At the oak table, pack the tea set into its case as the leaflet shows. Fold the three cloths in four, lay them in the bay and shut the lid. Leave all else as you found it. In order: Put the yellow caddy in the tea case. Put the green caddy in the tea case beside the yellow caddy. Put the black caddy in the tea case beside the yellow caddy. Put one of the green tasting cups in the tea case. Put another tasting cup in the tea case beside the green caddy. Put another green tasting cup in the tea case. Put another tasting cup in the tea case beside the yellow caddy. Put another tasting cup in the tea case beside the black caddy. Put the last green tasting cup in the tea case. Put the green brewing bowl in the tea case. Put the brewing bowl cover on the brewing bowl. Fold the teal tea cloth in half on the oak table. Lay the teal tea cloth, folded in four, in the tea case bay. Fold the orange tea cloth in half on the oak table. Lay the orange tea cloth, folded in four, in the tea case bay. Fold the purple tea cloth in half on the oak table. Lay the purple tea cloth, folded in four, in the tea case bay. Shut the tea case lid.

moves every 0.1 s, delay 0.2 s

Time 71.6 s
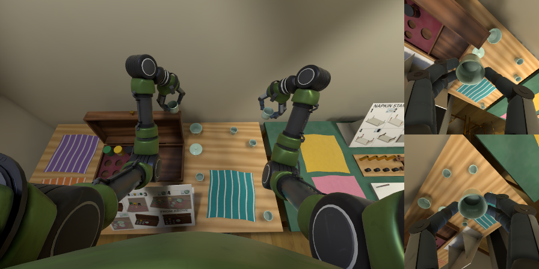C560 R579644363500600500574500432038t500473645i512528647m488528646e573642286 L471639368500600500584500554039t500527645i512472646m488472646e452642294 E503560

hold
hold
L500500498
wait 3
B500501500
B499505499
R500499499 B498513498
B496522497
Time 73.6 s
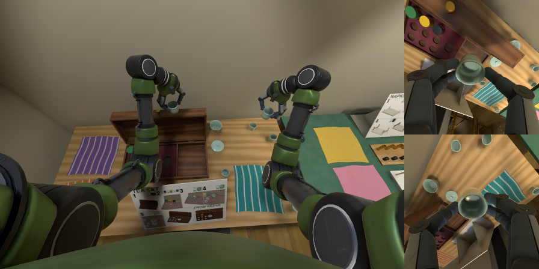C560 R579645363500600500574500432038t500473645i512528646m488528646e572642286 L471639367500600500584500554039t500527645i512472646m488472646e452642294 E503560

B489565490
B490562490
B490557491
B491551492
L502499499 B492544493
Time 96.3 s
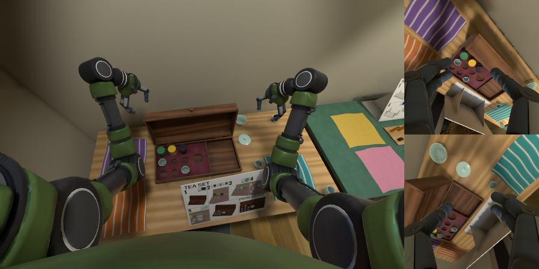C560 R579647363501600500574500432063t500459645i512539647m488539647e575643286 L433642370501600500568499573063t500541645i512460646m488461646e440642293 E503560

B520443473
B521439471
B522436469
B523435468
B523434468
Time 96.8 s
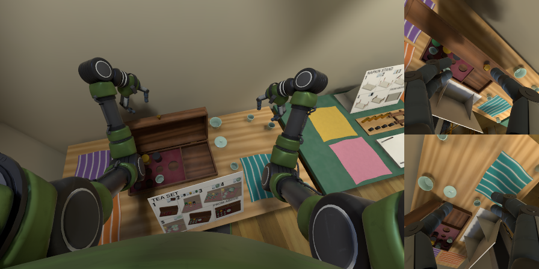C560 R579647363500600500574500432063t500459645i512539647m488539647e573643284 L432642369500600500568500573063t500541645i512460646m488461646e438642292 E503560

B523434468
B523435468
B522439470
B520443473
B518448475
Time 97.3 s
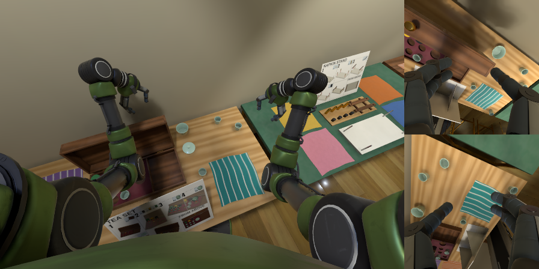C560 R578647363500600500574500432063t500459645i512539647m488539647e572643284 L431642369500600500568500573063t500541645i512460646m488461646e437642292 E503560

B516455478
B514462481
B511470485
B508478490
B505488494
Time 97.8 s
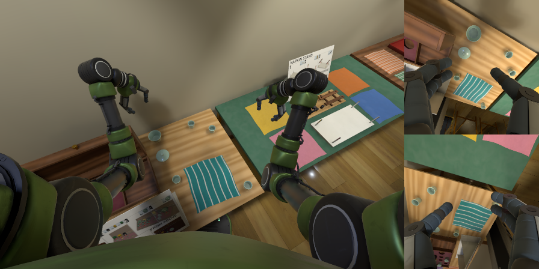C560 R578647363500600500574500432063t500459645i512539647m488539647e571643284 L431642369500600500568500573063t500541645i512460646m488461646e435642292 E503560

hold
hold
hold
hold
hold
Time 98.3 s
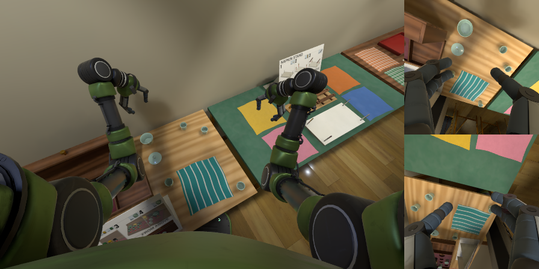C560 R578647363500600500574500432063t500459645i512539647m488539647e572643284 L431642369500600500568500573063t500541645i512460646m488461646e436642292 E503560

hold
R499508493500501500500 L509505502500498500500
R494515485500502500500 L515512504500497500500
R488527475500504500500 L524522507500494500500
R485535469500505500500 L531528510500492500500
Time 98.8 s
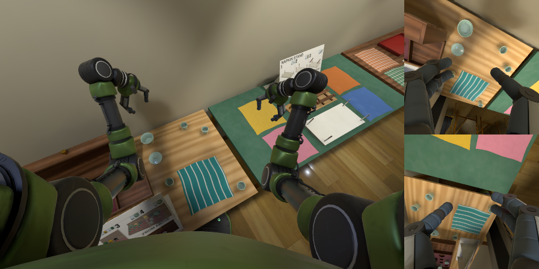C560 R578648363500600500574500432063t500459645i512539647m488539647e572644284 L432642369500600500568500574063t500541645i512460646m488461646e437642292 E503560

R484541464500506500500 L537533512500491500500
R484543463500506500500 L539534513500491500500
R485544463500506500500 L540535513501491500500
R484544464500506500500 L539535513501491500500
R484542463500506500500 L538536514501491500500
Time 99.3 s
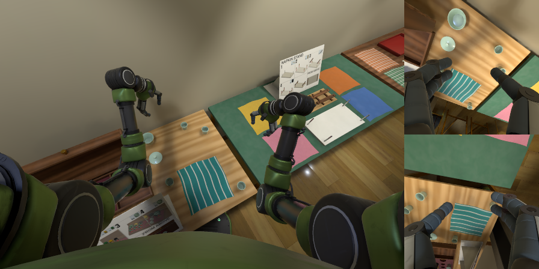C560 R572663350500600500568500427063t500459645i512539647m488539647e566652265 L446655375500600499559500581063t500541645i512460646m488461646e445645288 E503560

R485540460500506500500 L535536516501492500500
R487535456500507500500 L531538519501493500500
R490530451500507500500 L526540522501495500500
R492525448501507500500 L522541524501496500500
R493523446500507500500 L520541526501497500500
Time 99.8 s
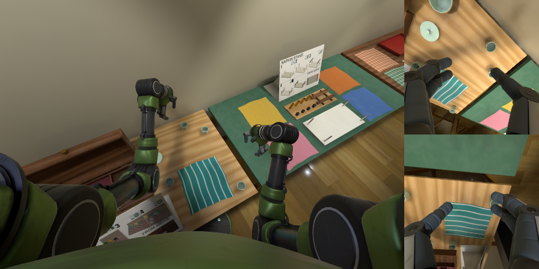C560 R566681333500600500561500421063t500459645i512539647m488539647e560655240 L462671382500600500548500588063t500541645i512460646m488461646e451646286 E503560

R493522445500507500500 L519542526500497500500
R493522446500507500500 L518542526501497500500
R494526449500507500500 L515545523501497500500
R494532456500506500500 L511547518
R495542470500504500500 L506550512
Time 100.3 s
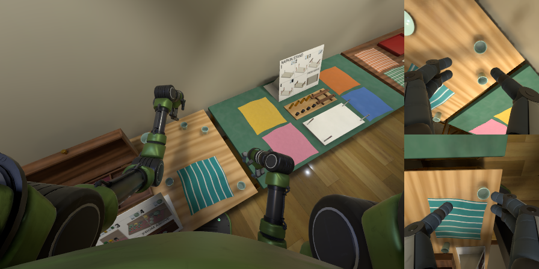C560 R562692310500600500552500415063t500459645i512539647m488539647e554650212 L471690394500600499543501590063t500541645i512460646m488461646e455643293 E503560

R496551485 L502552507
R498556495500501500500 L499553504
R499556500 L499552502
R500549500 L499545500
R500541499 L499537499
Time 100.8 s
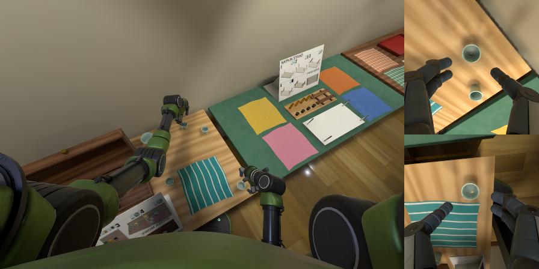C560 R561711299500600500547500412063t500459645i512539647m488539647e551644199 L474712400500600500542501591063t500541645i512460646m488461646e457638300 E503560

R500529498 L499526498
R500520499 L499518498
R500510499
L500503499500499500500
hold
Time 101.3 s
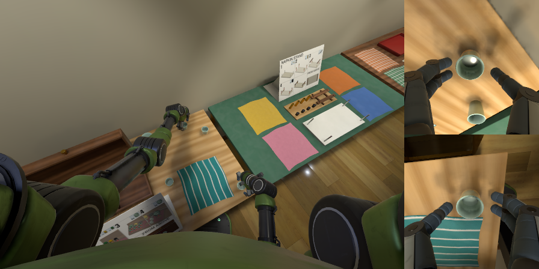C560 R560728299500600500547500411063t500459645i512539647m488539647e552646202 L474728400500600500542500591063t500541645i512460646m488461646e457632308 E503560

L500499499
hold
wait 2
R499500500 L499499499
R498500500 L498499498
hold
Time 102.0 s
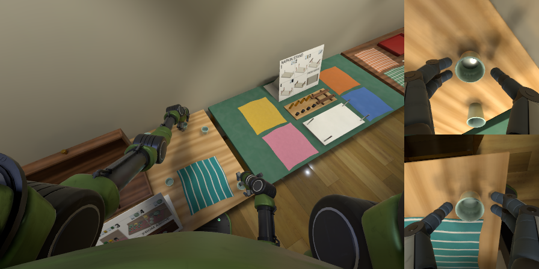C560 R561730299500600500547500411063t500459645i512539647m488539647e552646203 L474730400500600500541500591063t500541645i512460646m488461646e457631309 E503560

R499500499
hold
hold
R498500499t500502500i500499500m500499500 L499499500t500499500i500501500m500501500
R497500498t500505500i500496500m500496500 L498499500t500495499i500504500m500504500
Rt500507500i500492500m500492500 Lt500492500i500507500m500507500
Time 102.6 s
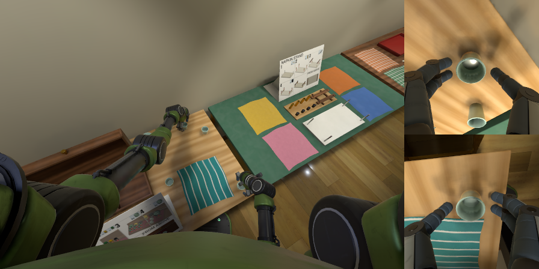C560 R560730299500600500547500411063t500459645i512539647m488539647e553646203 L473730400500600500541500591063t500541645i512460646m488461646e457631309 E503560

Rt500512500i500488500m500488500 Lt500488500i500512500m500512500
R499499499t500512500i500488500m500488500 Lt500488500i500512500m500512500
Rt500505500i500496500m500496500 Lt500490500i500511500m500511500
Rt500504499i500496499m500497499 Lt500498500i500501500m500501500
Rt500506498i500495498m500495498 Lt500496498i500501499m500502499
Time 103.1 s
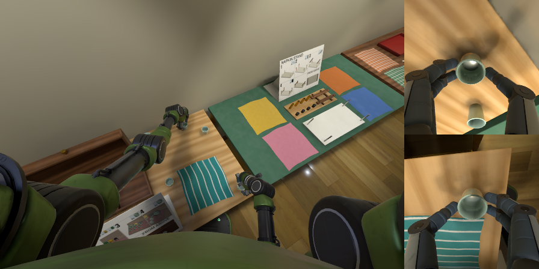C560 R559730298500600500547500411040t500471645i512528647m488529647e553646202 L473730400500600500541500591041t500529645i512471646m488471647e457631309 E503560

Rt500508498i500493498m500493498 Lt500492498i500504499m500505499
Lt500492498
Rt500508498m500493499 Lt500492498i500506499m500507498
Li500507499m500508498
hold
hold
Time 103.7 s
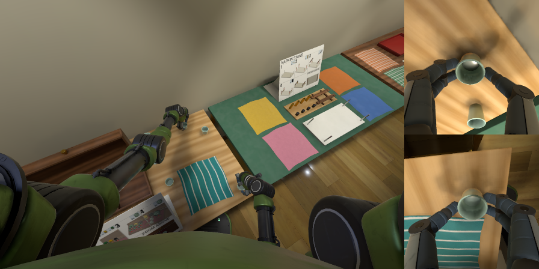C560 R559730298500600500547500411038t500472645i512527646m488528646e553646202 L473730400500600500541500591039t500527645i512471646m488471647e457631309 E503560

R500489499 L500489499
R500477499 L500479499
R500460500 L500464499
R501449502500499500500 L500454497
R502445512500498500500 L499448495500501500500
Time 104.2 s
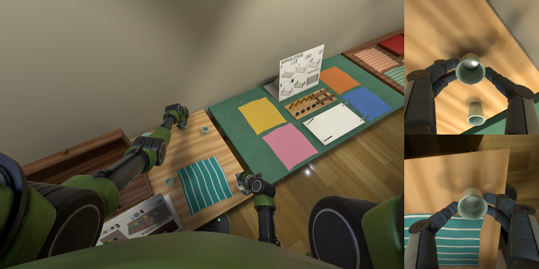C560 R559727298500600500547500411038t500472645i512527646m488528646e553645201 L473727400500600500541500591039t500527645i512472646m488472646e457633306 E503560

R504448523500497500500 L499447492500502500500
R505454536500495500500 L498448489500503500500
R507459543500494500500 L497449485500504500500
R507462547500493500500 L497450482499505500500
R507462547500493500500 L497450480499505500500
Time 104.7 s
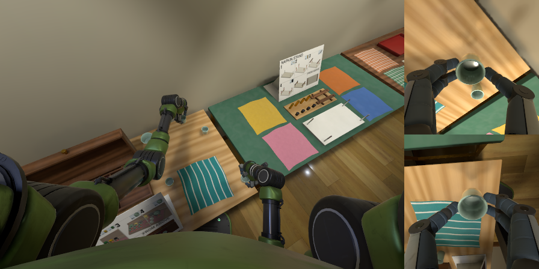C560 R560705306500600500550500413038t500472645i512527646m488528646e554647205 L473705398500600501543500590039t500527645i512472646m488472646e456641297 E503560

R507462547500493500500 L497450480500505500500
R508462546500494500500 L497450480500505500500
R509461545500494500500 L497450480499505500500
R511459543500494500500 L497450479499505500500
R514457540500493500500 L496451478499506499500
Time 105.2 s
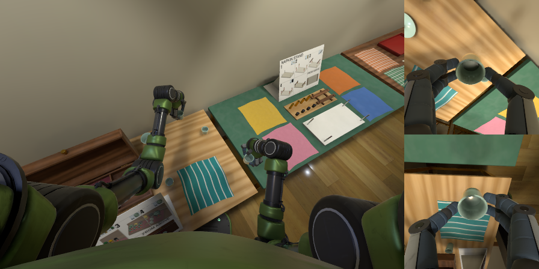C560 R563688327500600500558500419038t500472645i512527646m488528646e558654230 L471684390500600501549499587039t500527645i512472646m488472646e454645289 E503560

R516455537500494500500 L495452477500507499500
R518454535500494500500 L494452476500508500500
R518454535500494500500 L493453475499508500500
R518454535500494500500 L492453474499508500500
R517455534500494500500 L493454475499508500500
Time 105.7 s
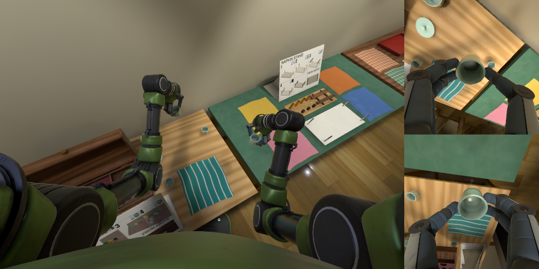C560 R569670345500600500566500425038t500472645i512527646m488528646e564654256 L469662380500600501557499582039t500527645i512472646m488472646e453645288 E503560

R515460530500494500500 L493459478500507500500
R513466525500495500500 L495466482500506500500
R509475517 L496476486499504500500
R506483511501498500500 L497483490499503500500
R503491505 L498490494
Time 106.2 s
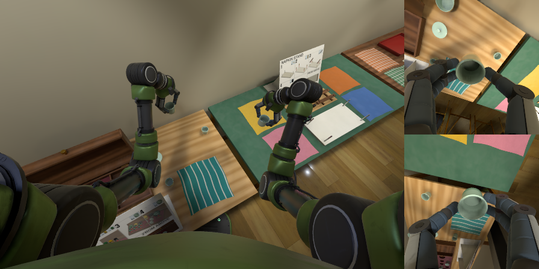C560 R577651359500600500572500431038t500472645i512527646m488528646e571646280 L466644370500600501566499575039t500527645i512472646m488472646e452644290 E503560

hold
hold
hold
hold
hold
B500501501
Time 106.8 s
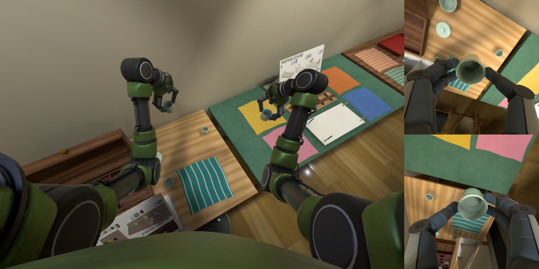C560 R578647363500600500574500432038t500472645i512527646m488528646e572644284 L466639368500600500568500574039t500527645i512472646m488472646e451643292 E503560

B498506505
R499498499 B494514512
B490524521
B486534529
B482543537
B478550544
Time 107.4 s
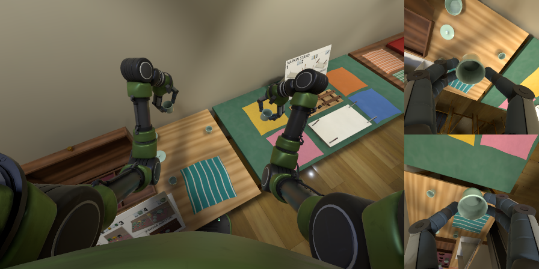C560 R577648362499600500574501432038t500472645i512527646m488528646e569644283 L464639367499600500568501574039t500527645i512472646m488472646e448643291 E503560

B475555549
B474559552
B473561555
B472562556
B472561556
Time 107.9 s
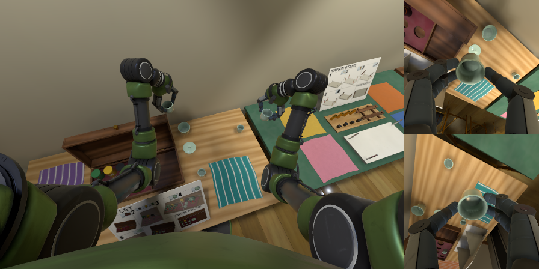C560 R578647362500600500574500432038t500472645i512527646m488528646e572644283 L465639367500600500568500574039t500527645i512472646m488472646e451643291 E503560

B473559553
B475555550
B478550545
B482543539
B485535531
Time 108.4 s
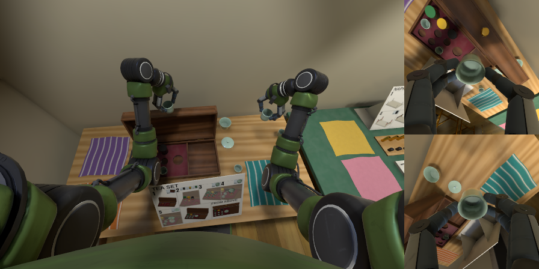C560 R579647362500600500574500432038t500472645i512527646m488528646e574644284 L466639367500600500568500574039t500527645i512472646m488472646e453643292 E503560

B489525522
B493515514
hold
hold
hold
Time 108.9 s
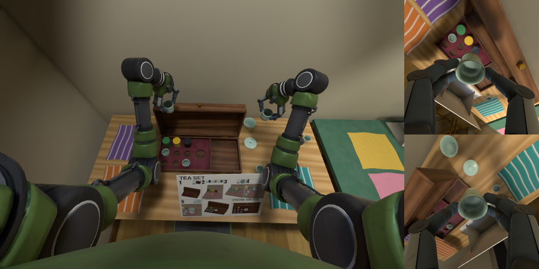C560 R579647363500600500574500432038t500472645i512527646m488528646e575643285 L467639368501600500568499574039t500527645i512472646m488472646e454643293 E503560

R501500499
hold
hold
L496508493500502500500
L497519488500505500500
